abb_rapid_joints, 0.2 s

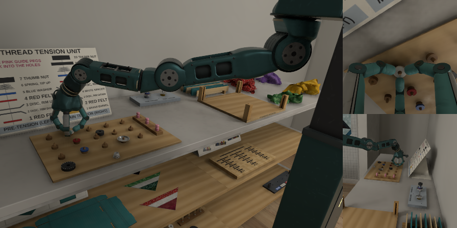R joints -48 67 28 -10 -56 -163, 535 478 15, 0 0 -100, -83 -56 0, 21, tips 0 -19 136, 16 10 136, -17 10 136. Torso joints 577. Base. Camera -267 725 431, 69 -62 -37, -63 -77 9
MoveAbsJ [-47.8,66.9,27.8,-10.4,-55.9,-163.4], vmax, fine, tool0;
g_MoveTo 21.3;
Set_thumb [0.0,-18.8,135.9];
Set_index [16.5,9.5,136.0];
Set_middle [-16.5,9.5,136.1];
Set_torso [577.0];
Set_base [0.0,0.0,0.0];

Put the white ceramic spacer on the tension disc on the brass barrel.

MoveAbsJ [-47.8,66.8,29.0,-10.3,-57.1,-163.7], vmax, fine, tool0;
g_MoveTo 6.9;
Set_thumb [0.0,-16.7,134.9];
Set_index [12.5,6.5,133.1];
Set_middle [-12.5,6.5,133.1];
